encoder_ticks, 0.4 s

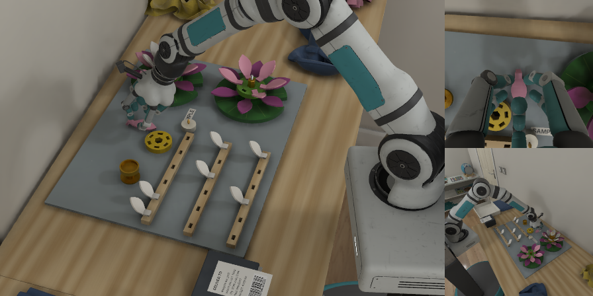R joints 34 43 93 21 24 104, 642 -340 50, 39 -8 -92, -84 -44 -32, 35, tips 0 -27 147, 25 -8 147, 17 23 147, 12 -17 93, -29 -10 146. Torso joints 622. Base. Camera 429 962 1246, 0 -71 -71, -100 -3 3
2429,2534,3103,2288,2323,3228,35,0,-27,147,25,-8,147,17,23,147,12,-17,93,-29,-10,146,622,0,0,2048

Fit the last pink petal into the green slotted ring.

2394,2655,2826,2077,2644,3434,34,0,-26,147,25,-8,147,18,23,146,12,-17,93,-29,-9,147,622,0,0,2048
